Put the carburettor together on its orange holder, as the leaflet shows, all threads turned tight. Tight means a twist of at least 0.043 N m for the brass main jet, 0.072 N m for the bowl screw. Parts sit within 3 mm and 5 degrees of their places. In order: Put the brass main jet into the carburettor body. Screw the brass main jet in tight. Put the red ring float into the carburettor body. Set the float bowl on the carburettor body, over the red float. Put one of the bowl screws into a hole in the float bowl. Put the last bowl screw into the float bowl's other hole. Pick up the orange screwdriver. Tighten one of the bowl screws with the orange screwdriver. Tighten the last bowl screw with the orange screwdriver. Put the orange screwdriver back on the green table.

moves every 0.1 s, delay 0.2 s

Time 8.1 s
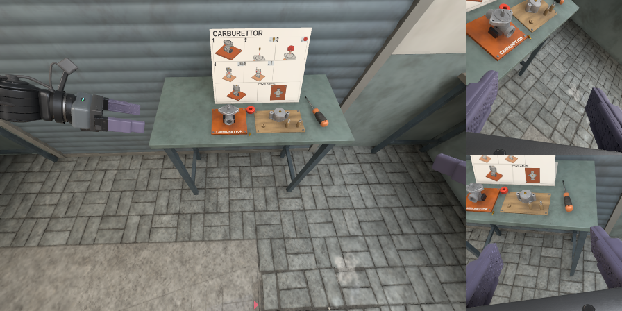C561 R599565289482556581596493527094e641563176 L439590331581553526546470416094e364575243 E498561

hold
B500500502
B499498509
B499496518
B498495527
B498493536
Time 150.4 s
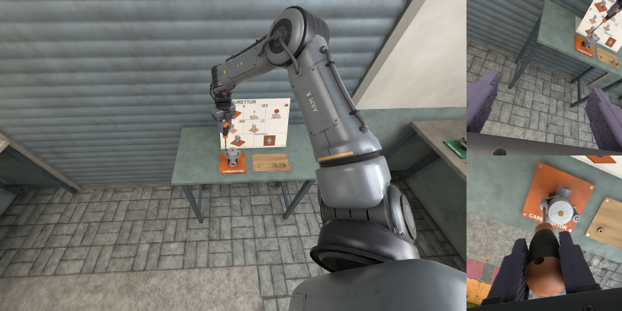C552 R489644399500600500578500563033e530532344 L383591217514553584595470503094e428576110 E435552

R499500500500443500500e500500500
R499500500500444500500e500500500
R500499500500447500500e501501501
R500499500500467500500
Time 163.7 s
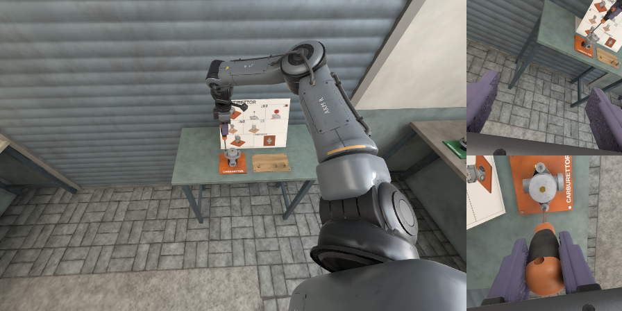C552 R489646399500600500489500401033e542550352 L383591217514553584595470503094e428576110 E435552

R500502499500557500500e500500500
R500502500500558500500
R500501500500554500500
R500498500500531501500
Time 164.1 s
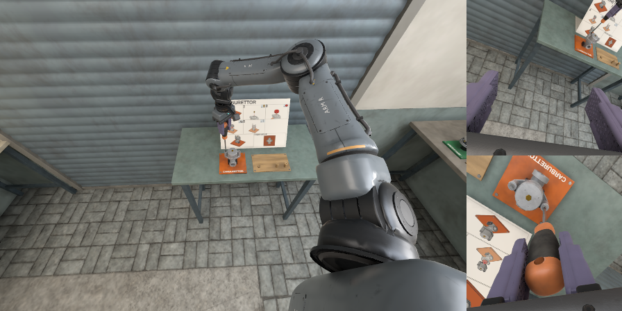C552 R489646399500600500424500435033e542549352 L383591217514553584595470503094e428576110 E435552

R501494500500503500500
R500494500500474500500
R499497500500453500500
R500500500500445500500
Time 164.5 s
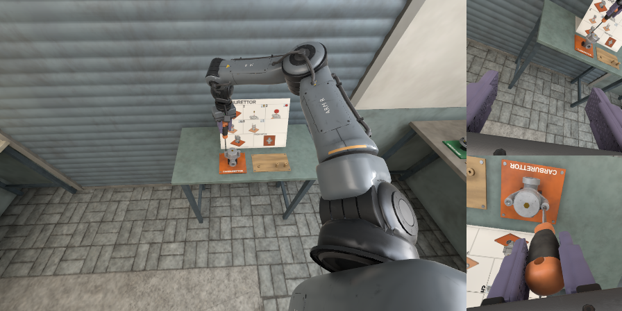C552 R489644399500600500412500452033e542549353 L383591217514553584595470503094e428576110 E435552

R501500500500444500500
R501499501500444500500
R500500501500444500500
R499500500501443500500
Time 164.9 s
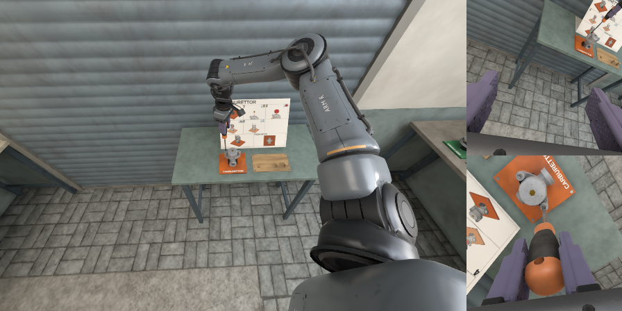C552 R489644399500600500467500406033e541546352 L383591217514553584595470503094e428576110 E435552

R500500500501443500500
R500499501500443500500
R500500501500444499500
R500500501500444500500
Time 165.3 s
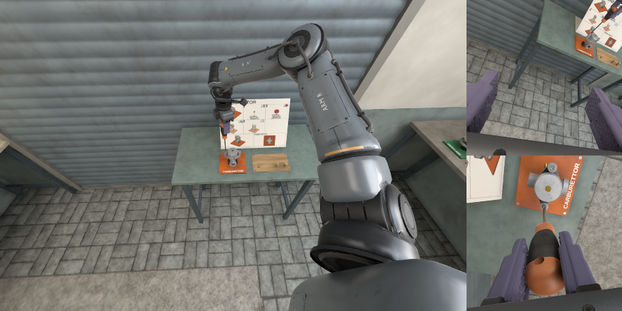C552 R489644399500600500550500414033e539541350 L383591217514553584595470503094e428576110 E435552

R500500500500443500500
R500499500500443500500
R499499500500444500500
R499500501500444500500
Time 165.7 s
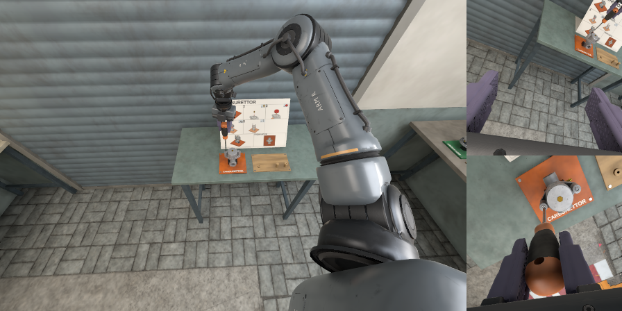C552 R489644399500600500600500493033e533535346 L383591217514553584595470503094e428576110 E435552

R499500500500444500500e493496496
R500500500500443500500e499499499
R500500500500443500500e500500500
R499500500500443500500e500500500
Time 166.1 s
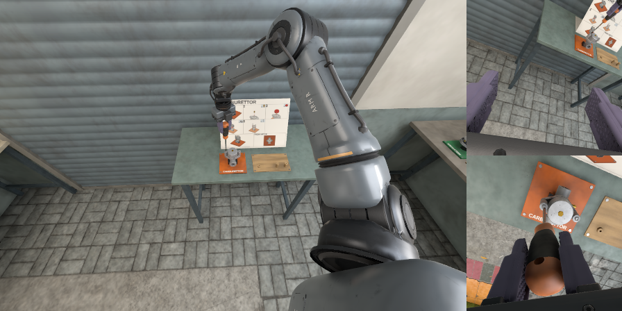C552 R489644399500600500578500563033e529533344 L383591217514553584595470503094e428576110 E435552

R499500499500444500500e500499500
R500499499500444500500e500498499
R500499500500447500500e500499499
R500500500500467500500
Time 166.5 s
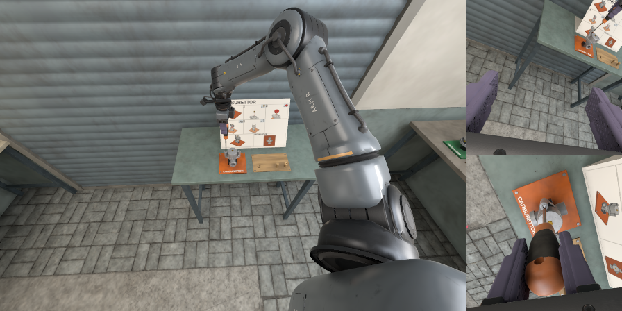C552 R489644399500600500492500600033e529533344 L383591217514553584595470503094e428576110 E435552

hold
hold
R500500501500500500500
hold
